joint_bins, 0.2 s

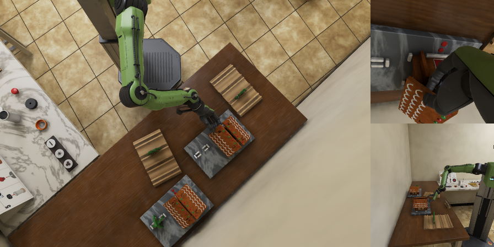R joints -43 86 103 -43 -28, 408 -613 123, 47 -87 -13, 40 34 -85, 2, tips 19 43 122, 22 62 123, 5 59 120, -12 73 122. Torso joints 779. Base. Camera 260 -776 1397, 1 16 -99, 100 -3 0

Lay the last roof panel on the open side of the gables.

119 139 127 133 142 0 128 128 128 128 128 128 128 128 128 128 128 128 128 128 128 128
